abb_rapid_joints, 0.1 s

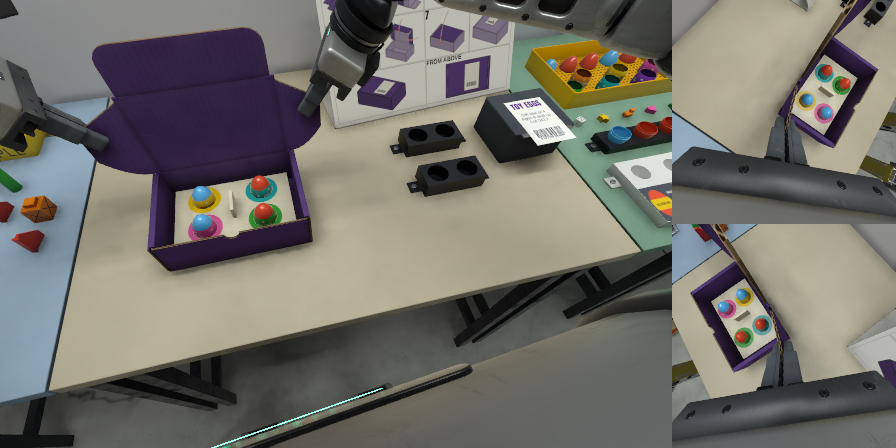R joints 80 45 -81 100 89 -64 -11, 502 -101 171, 22 45 -86, 90 -43 0, 2. L joints 91 53 -96 91 109 -60 -38, 518 187 170, 17 -47 -86, -94 -33 0, 2. Torso joints 418. Base. Head -17 57. Camera 106 -21 478, 52 -16 -84, -30 -96 0
T_ROB_R: MoveAbsJ [80.3,44.6,-81.0,99.7,89.1,-63.5,-11.3], vmax, fine, tool0;
T_ROB_R: g_MoveTo 2.3;
T_ROB_L: MoveAbsJ [91.2,52.8,-95.6,91.0,108.8,-60.5,-38.1], vmax, fine, tool0;
T_ROB_L: g_MoveTo 2.1;
Set_torso [418.4];
Set_base [0.0,0.0,0.0];
Set_head [-17.2,57.3];

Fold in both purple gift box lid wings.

T_ROB_R: MoveAbsJ [81.1,45.0,-82.9,107.4,77.7,-63.2,13.9], vmax, fine, tool0;
T_ROB_R: g_MoveTo 3.6;
T_ROB_L: MoveAbsJ [93.7,55.6,-98.7,100.8,97.8,-54.9,-13.0], vmax, fine, tool0;
T_ROB_L: g_MoveTo 3.5;
